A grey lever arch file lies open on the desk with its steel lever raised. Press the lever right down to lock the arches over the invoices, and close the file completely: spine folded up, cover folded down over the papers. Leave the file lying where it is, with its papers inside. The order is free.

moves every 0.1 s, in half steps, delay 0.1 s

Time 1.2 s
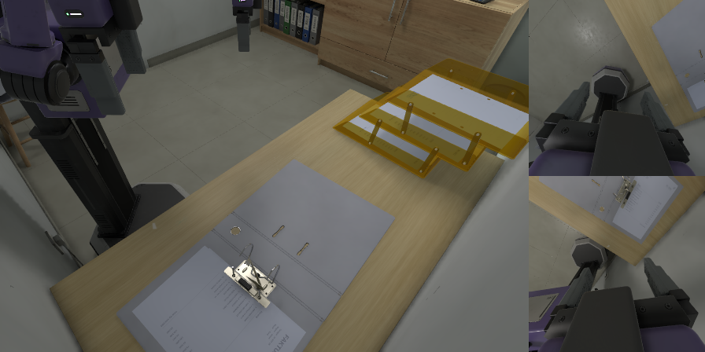C548 R454562342500600500501500400094e400520405 L489595456500600500501500400094e423532507

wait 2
R500504500500496503500
R500510497500488503500
R501518493502478507500
R501524490502468510500
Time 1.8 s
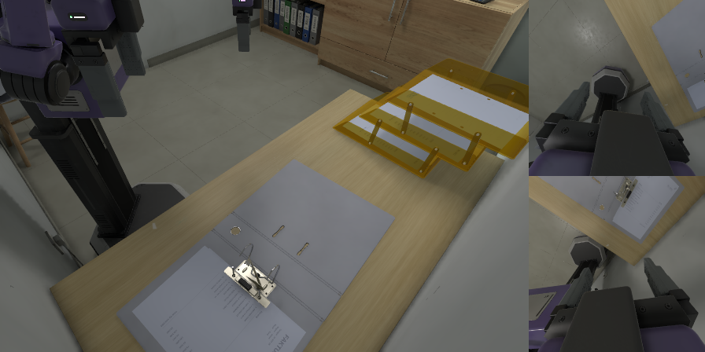C548 R454563342499600500505500400094e400520405 L489595456500600500501500400094e423532507

R504532487502460513500
R504538487503450514500e513502474
R505544486506440517500e517502470
R506548484508430518500e517504464
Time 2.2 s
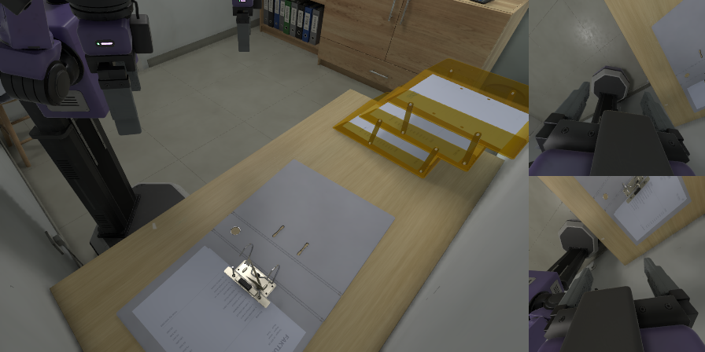C548 R454569339490600501532504405094e402520400 L489595456500600500501500400094e423532507

R506554481511422518500e515504457
R508560480513414518500e515506451
R509562481516406521500e515508448
R512564481519398520500e516512444
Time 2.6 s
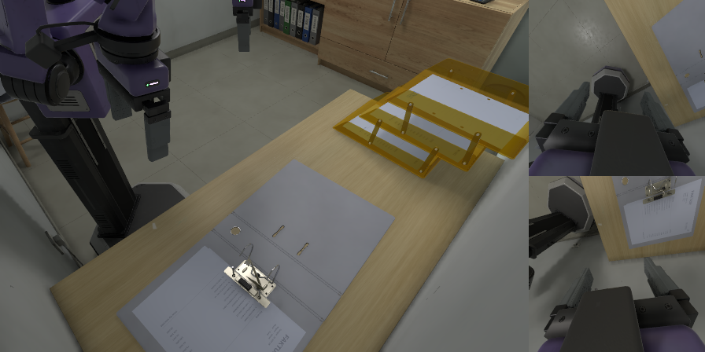C548 R455580336478598500573516433094e405521393 L489595456500600500501500400094e423532507

R515566481525392520500e516514441
R518570481529386519500
R521570484532380518500
R525570485535376516500
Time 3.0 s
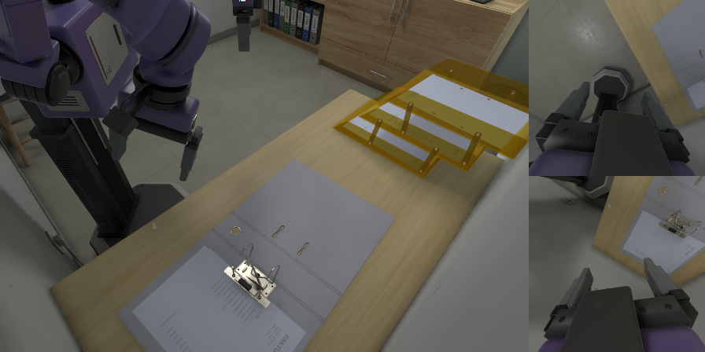C548 R458592332467594496594533499094e408523382 L489595456500600500501500400094e423532507

R529568489536372514500
R534568490539370514500
R536566490540368512500e508534432
R542564490540366510500e504538428
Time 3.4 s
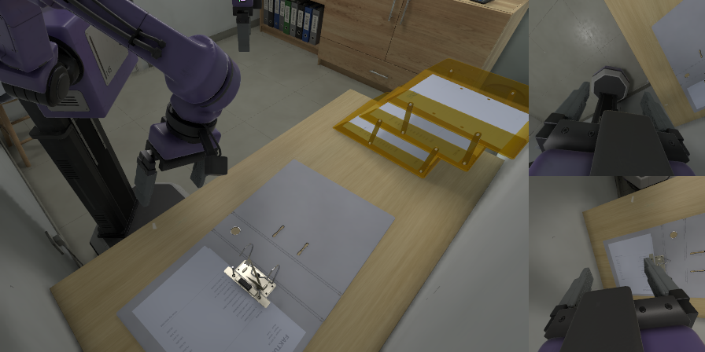C548 R464605330463592489559532574094e411528371 L489595456500600500501500400094e423532507

R545560492539366508500e500540429
R549554494536368506500e500542435
R552548496534370504500e497544438
R552542496530372503500e495546441
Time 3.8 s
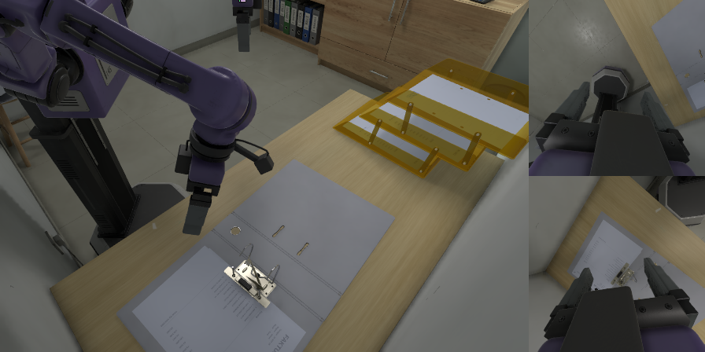C548 R472616329470594483479511597094e412535358 L489595456500600500501500400094e423532507

R554536495525374499500e492546444
R555530493521380498500e489548447
R553524492517384496500e489548449
R552518491511390497500e487548452
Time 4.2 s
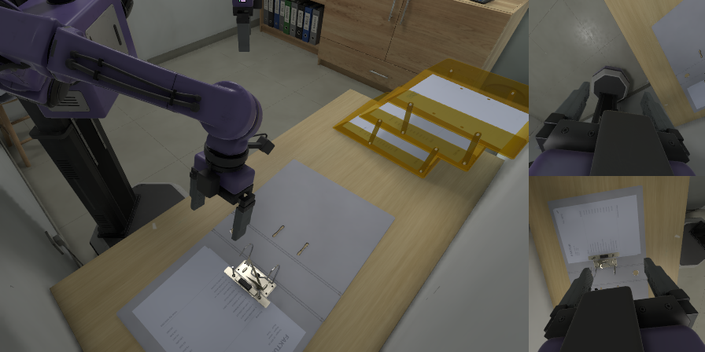C548 R482622328485597480416498554094e411544347 L489595456500600500501500400094e423532507

R549512488505396494500e487546455
R546506485501404493500e486546460
R542502481498412493500e484544464
R537498480495420493500e483542468
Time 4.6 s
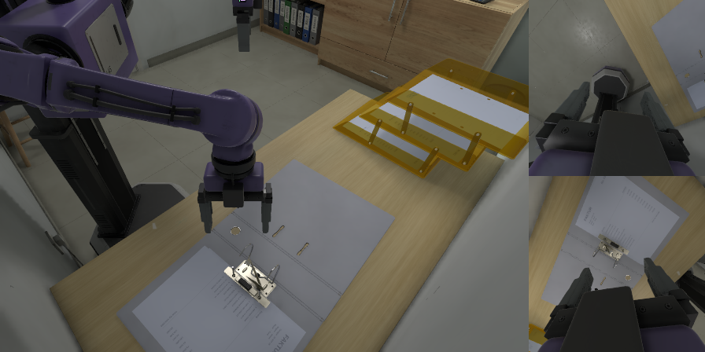C548 R491624325502598479400500491094e409552339 L489595456500600500501500400094e423532507

R533496479494428492500e483538471
R529494478491434492500e485536475
R525494479490444493500e486532479
R520492478488452495500e488528484
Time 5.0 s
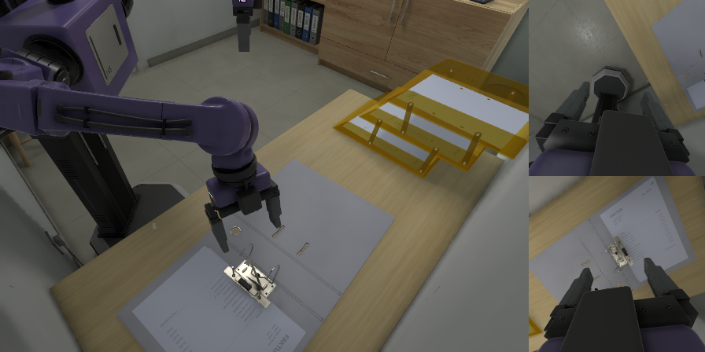C548 R497624321516597479415503448094e406560334 L489595456500600500501500400094e423532507

R518492481490460496500e491524486
R512494484491466495500e490520488
R509494487493474496500e490516491
R505494491494482497500e493510493
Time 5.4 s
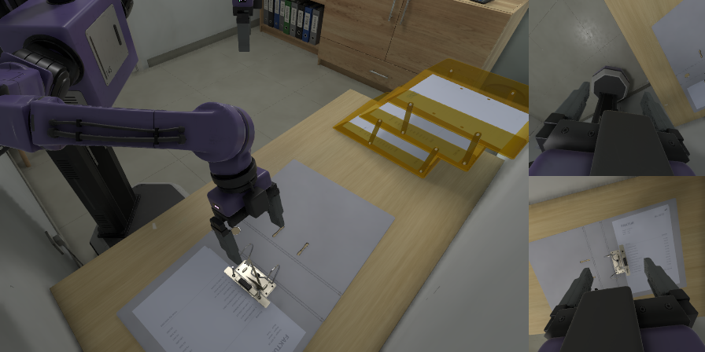C548 R500623318524595478431501428094e404564331 L489595456500600500501500400094e423532507

R503496494
hold
hold
hold
R500504500500500500460 L507516493494502495486
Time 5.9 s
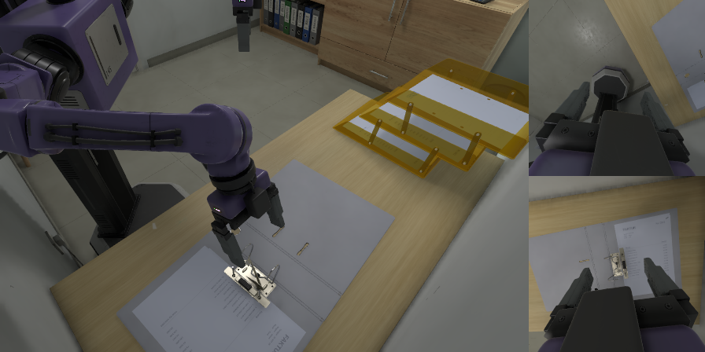C548 R501622316526594478435500424094e403566330 L489595456500600500501500400094e423532507

R500510500500500500460 L515534487487504488500
R500518500500500500460 L526554478478508480500
R500522503500500500460 L534562472472510474500
R500524503500500500460 L538568464469510472500
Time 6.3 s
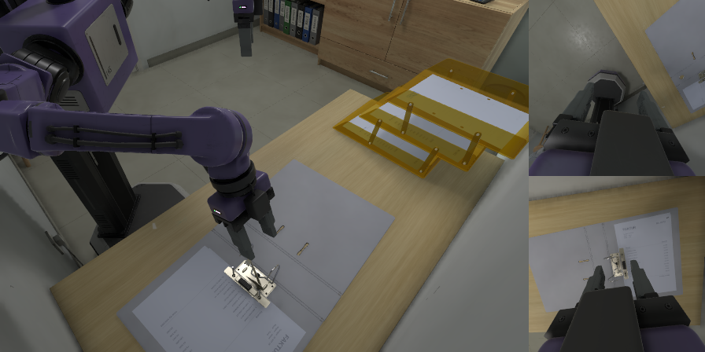C548 R501624316526594478435500424048e403566330 L491600453506600493498493400080e423532509

R500524500500500500481 L541568462468510473500
R500524500 L544566459468510473500
R500524500 L546562458469512472500
R500524500 L548560457468512470500
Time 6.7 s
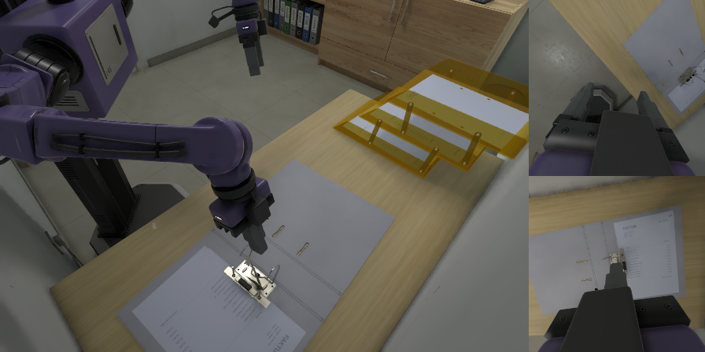C548 R501628316526594478435500424000e403567330 L499612446521594473489475404080e427534513

R500524500 L549558456468510470500
R500524500 L549556456466510472500
R500524500 L549556456469510472500
R500524500 L549556456469510472500
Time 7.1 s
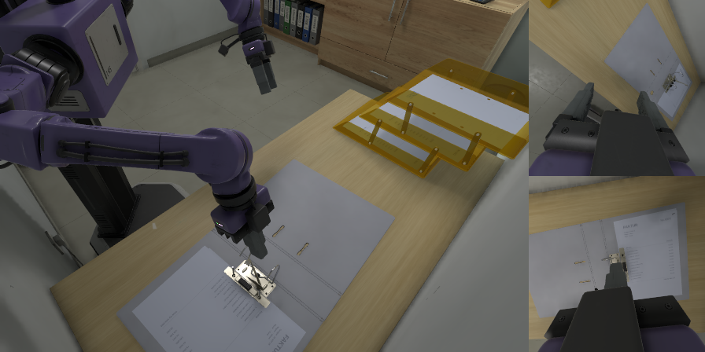C548 R501633317526594478435500424000e404569330 L508623438535582454476460412080e434541516

R500524500 L546556456468510470500
R499524501 L545556457466510472500
R499524501 L541558462466510472500
R501522501 L535558467469510474500
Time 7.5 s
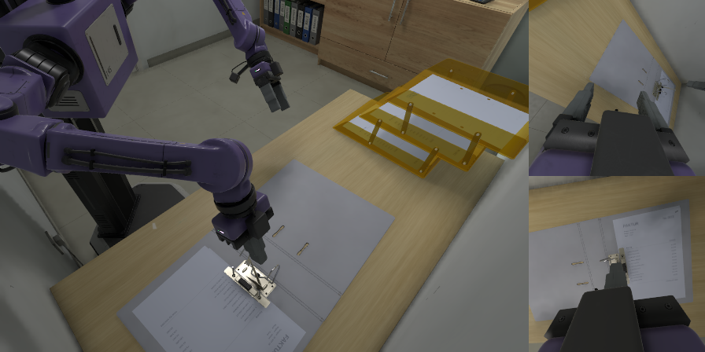C548 R501637316526594478435500424000e404570329 L516633430544564437463449423080e444556519

R500520500 L529556475474508476500
R500516500 L523550483481504482500
R500510500 L517544491490502491500
L510528495
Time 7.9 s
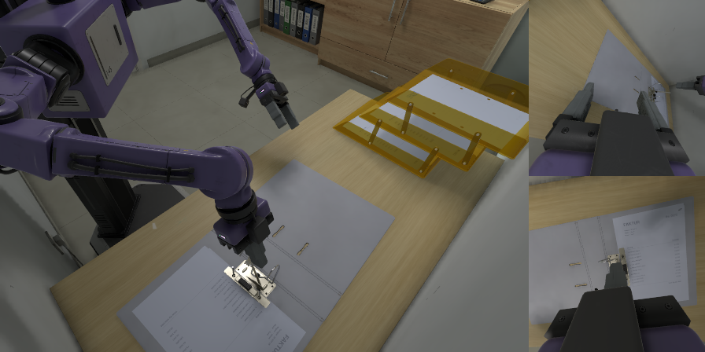C548 R501641316526594478435500424000e405571329 L522644425548546425451443434080e451579526

hold
R499500501
hold
hold
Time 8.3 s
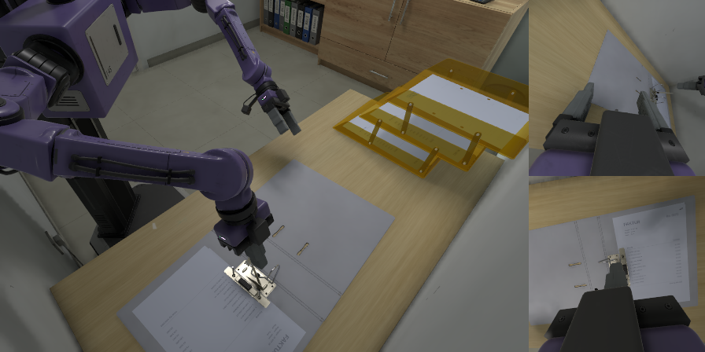C548 R501642317526594478435500424000e405571329 L523647424548544424450443435080e452586526

R500500500
hold
Re499496499 L500502500e500502500
R500500500e501490499 Le500502500
Re503482500 Le500500500
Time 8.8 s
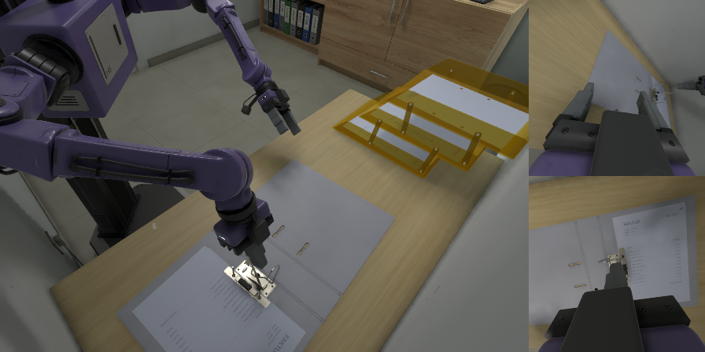C548 R501642317526594478435500424000e405571329 L523648424548544424450443435080e452586526

R500502500e506476500 Le500500500
Re506472500 Le499500499
Re507466501 Le499500499
Re509466502 Le496502499
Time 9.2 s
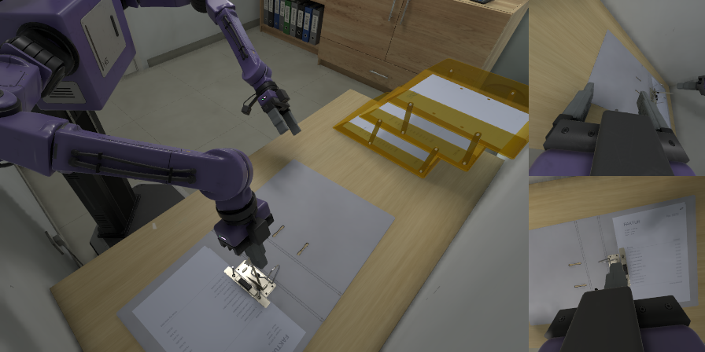C548 R501642317526594478435500424000e406567329 L523647424548544424450443435080e452586526

Re510464501 Le496504499
Re511462502 L500500500499500499500e491506498
Re513460504 Le490508496
Re513462504 Le489510498
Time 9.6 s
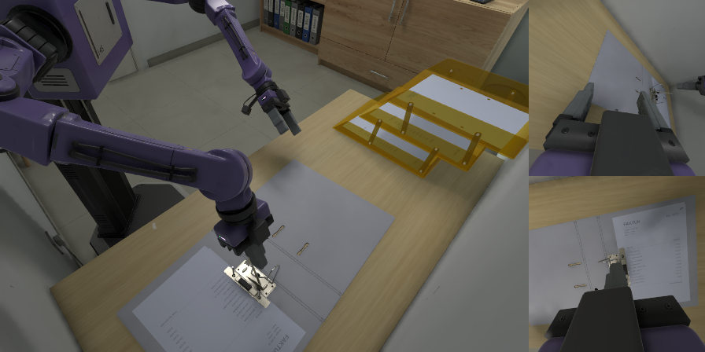C548 R501642316526594478435500424000e409561330 L523648424548544424450443435080e451586526

Re511468502 L499500501e487508496
Re511470502 Le486508495
R500498500e509474502 L500498500e486508495
Re509478502 Le488508495
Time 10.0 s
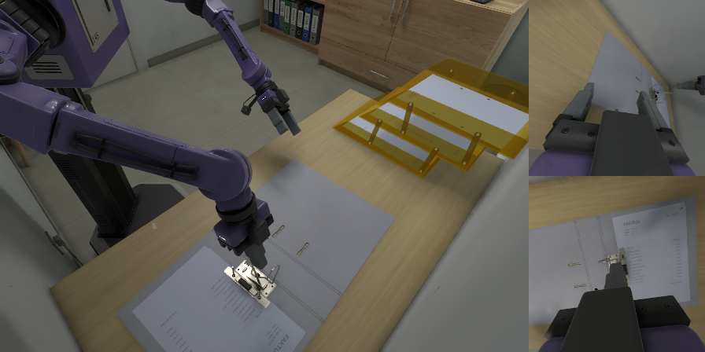C548 R501642317526594478435500424000e411554330 L523648424548543424449443435080e449588525

hold
R500496500e501490501 L500498500e496500499
Re500494500 Le496502499
R500498500
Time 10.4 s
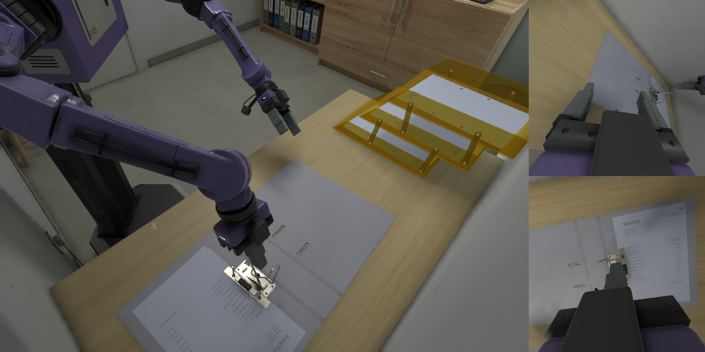C548 R501642317526594478435500424000e413552331 L523648424548543424449443436080e447589524

hold
hold
R500498500
hold
R497506500 L499500501
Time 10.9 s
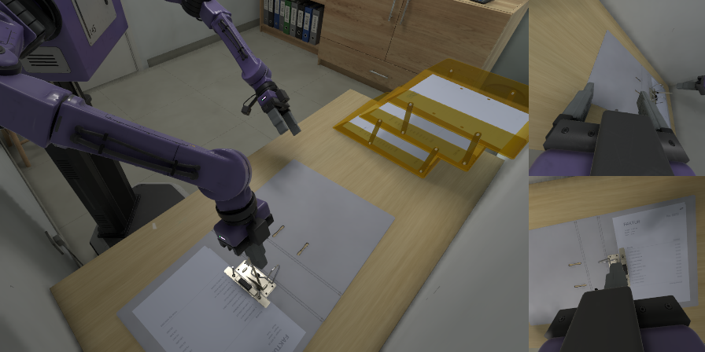C548 R501642317526594478435500424000e413551331 L523648424548543424449443436080e447589524

R494522503 L499506501
R489538509 L499514499
R482546516 L500522497
R473544524 L498526496
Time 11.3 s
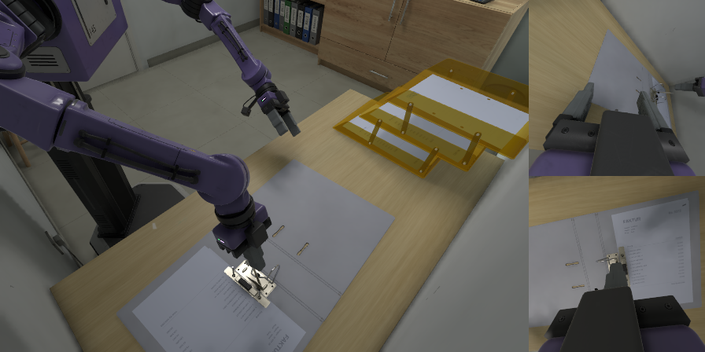C548 R500647317526594478435500424000e413552331 L523649424548543424450443435080e446591524

R460530534 L497528497
R451518542 L496528496
R447512546 L499528499
R448518545501500501500 L499528499
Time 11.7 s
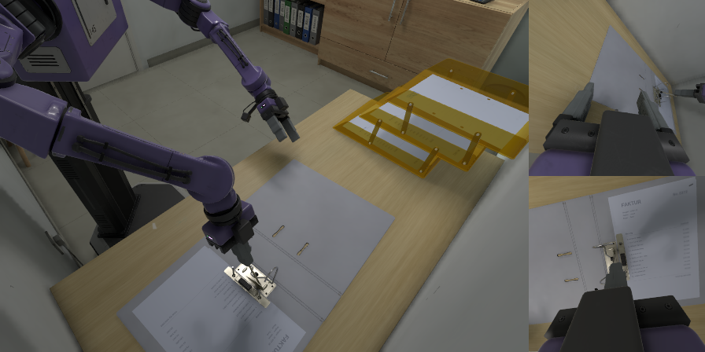C548 R493652324526594478435500424000e410553330 L522654423548543424449443436080e443596521

R453530539 L499528499
R462540533503500503500 L499528499
R471548525 L499530499
R478552521 L499528499
